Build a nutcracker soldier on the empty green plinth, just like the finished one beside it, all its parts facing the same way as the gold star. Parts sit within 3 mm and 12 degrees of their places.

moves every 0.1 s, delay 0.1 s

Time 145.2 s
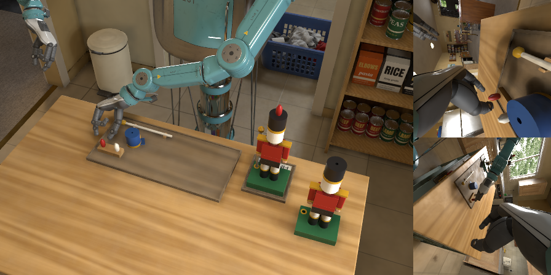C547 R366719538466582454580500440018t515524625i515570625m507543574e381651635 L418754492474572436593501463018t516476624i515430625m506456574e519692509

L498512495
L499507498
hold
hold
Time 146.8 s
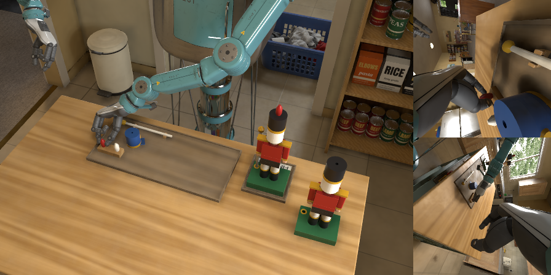C547 R366719538466582454580500440018t515524625i515570625m507543574e381651635 L417758490473572436593501463004t515468624i516441625m506456573e517693511

Lm500500497
Lm500500497
Lm500500497
R502501499t500503500i500498500 L500498500
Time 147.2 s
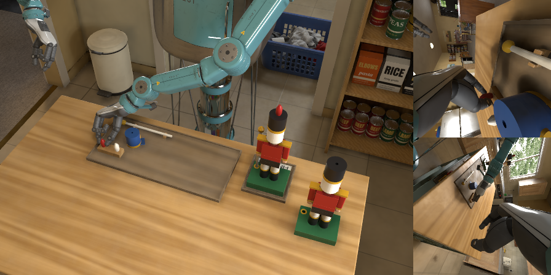C547 R366719538466582454580500440018t515524625i515570625m507543574e381651635 L417758490473572436593501463004t515468624i516441625m506456569e517693511

R510504497501497500500t500506500i500496500 L501489500m500500497
R521507493502493501500 L505479498e512496486
R533511489502484501500t500504500i500496500 L519471492e528498476
R542515487503475501500i500496500 L534467485500499500500m500500497
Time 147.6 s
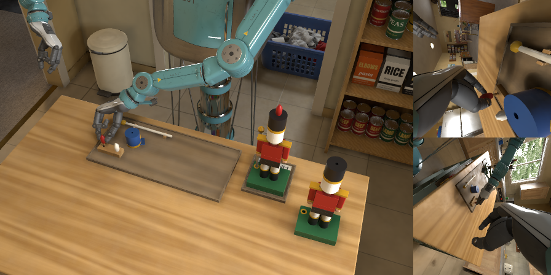C547 R375722535471582451587501450010t515530625i515566625m507543574e379650630 L421750489473572436593501463004t515468624i516441625m507456567e523692505

R543517486504471502500t500503499 L544468480500498500500
R541517487504470502500t500501500i500499500 L547470478500497500500
R539516488504470502500t500503499i500498499 L548472476500497500500
R538515488504470503500t500507498i501493498m500500498 L549474476500497499500
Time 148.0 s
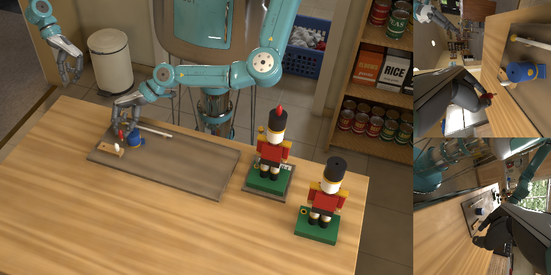C547 R393729529491585448600506492007t516532624i516563625m507543574e374649614 L440737480476572435594501466004t515468624i516441625m507456564e544688492

R537514488503470503500t500501500i500499500m500500501 L549474476500497499500e547479480
R536515488502470503500t500504499i500496499m500500499 L549474476500497500500e547477484
R536515488502470504500t501506498i501494498m500500497 L550475475501496500500
R536515487502470505500t500496501i500502501m500500501 L550476475501496499500
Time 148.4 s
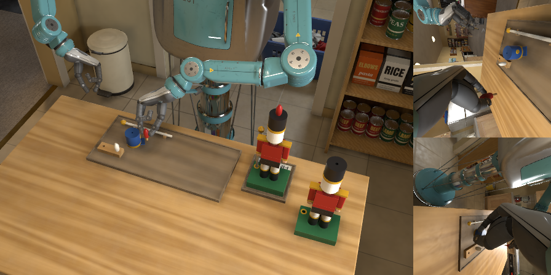C547 R410736524510587451592511537000t516537623i516558624m507543572e374651593 L461726470479572434596501471004t515468624i516441625m507456564e565679485

R537516487501470504500i499505502 L550476475500497499500
R538517486501470504500t499493502m500500502 L549476475500497500500
R539518486500470504500m500500501 L549476475500496500500
R540519485499471505500e525510447 L549477475501496499500
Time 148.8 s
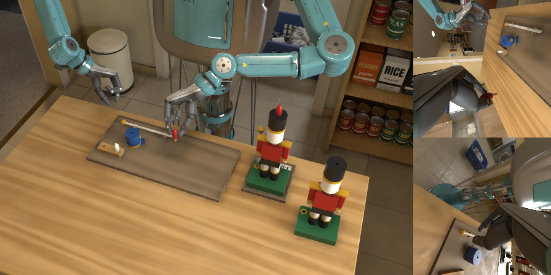C547 R427743518525588460566515574006t515531624i515562625m507543574e380656571 L483715459482572433597501475004t515468624i516441625m507456564e585668485

R540520485499473504500e529510450 L550477476501497499500
R536519486499477503500e531512456 L550478476500497500500
R527516490499486502500 L550479475500496500500
R516512494499494501500 L550479476501496499500
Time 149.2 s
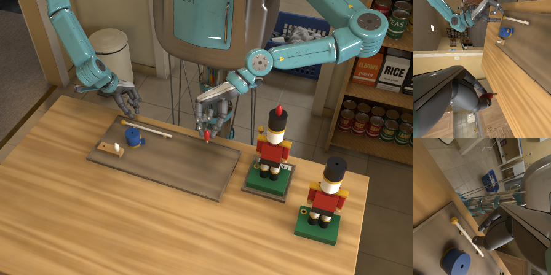C547 R442751513532589468538519591007t515531624i515563626m507543574e391660553 L505706448486573433598501480004t515468624i516441625m507456564e603657492

R507507497 L550479476501497499500
L550480476500497500500
L551481475500497500500
L552482476501497499500
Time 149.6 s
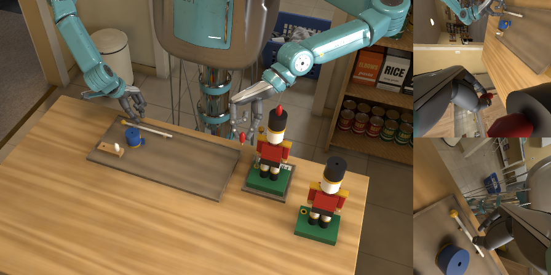C547 R444753512533589468536519591007t515531624i515563626m507543574e393662551 L527697438489573432599501485004t515468624i516441625m507456564e615649502

L552483476501497499500
L552484476500497500500
L552485477500497500500
L553487478
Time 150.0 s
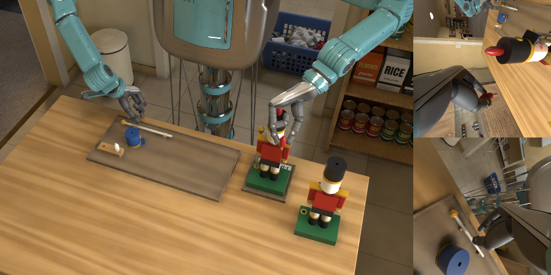C547 R444753512533589468536519591007t515531624i515563626m507543574e393662551 L550690427493573433599500490004t515468624i516441625m507456564e622647510

L550490479500498500500
L546493481500498500500
L537498485500498499500
L528502489
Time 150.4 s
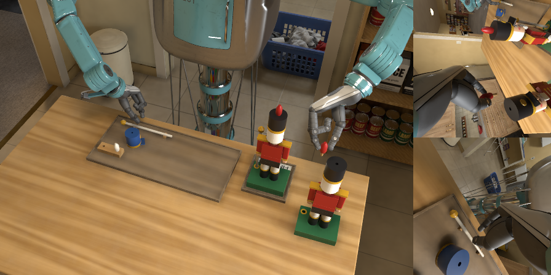C547 R444753512533589468536519591007t515531624i515563626m507543574e393662551 L569687419494574433600500492004t515468624i516441625m507456564e623647512

L518507493
L511509496
L505507498500499500500
hold
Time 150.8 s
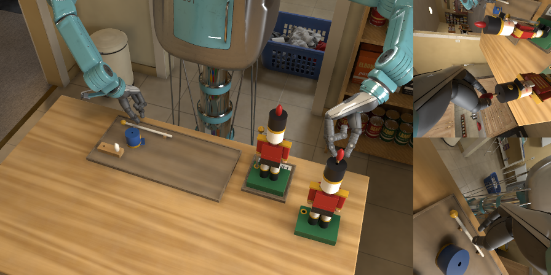C547 R444753512533589468536519591007t515531624i515563626m507543574e393662551 L575690417495574432600500493004t515468624i516441625m507456564e623647512

hold
hold
L499500501
L499501502499500500500
L499502502
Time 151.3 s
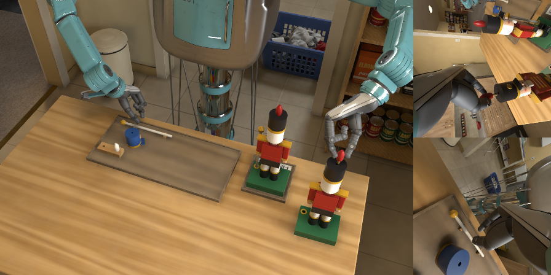C547 R444753512533589468536519591007t515531624i515563626m507543574e393662551 L575690417495573432600500493004t515468624i516441625m507456564e624647513

L499503501
L499503500
L499503500
hold
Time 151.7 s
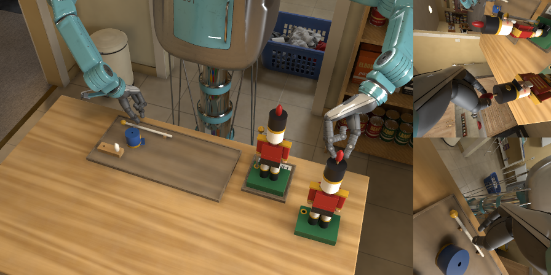C547 R444753512533589468536519591007t515531624i515563626m507543574e393662551 L575691418495573432600500493004t515468624i516441625m507456564e624648513

L500502501
L500502500
hold
hold
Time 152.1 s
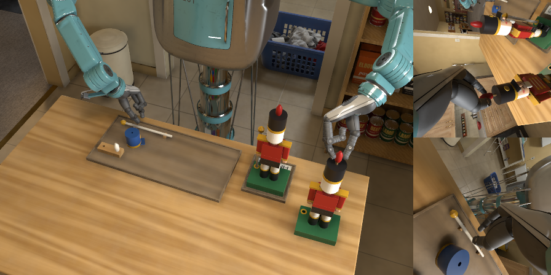C547 R444753512533589468536519591007t515531624i515563626m507543574e393662551 L575692418495573432600500493004t515468624i516441625m507456564e624648513

hold
L500501500
L500503500
L500504500
L500504500
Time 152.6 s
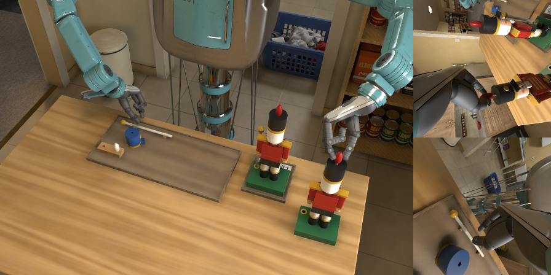C547 R444753512533589468536519591007t515531624i515563626m507543574e393662551 L575693418495573432600500493004t515468624i516441625m507456564e624648513

L500504500
L500504500
L500504500
hold
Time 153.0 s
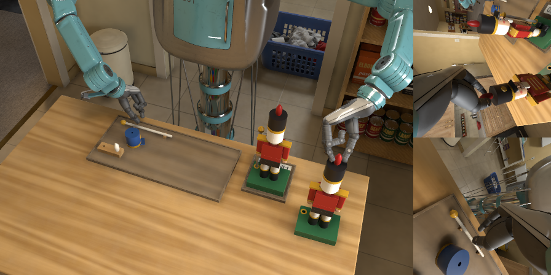C547 R444753512533589468536519591007t515531624i515563626m507543574e393662551 L574694418495573432600500493004t515468624i516441625m507456564e623648513

hold
R502507499
R504513498
R505516498e506517500
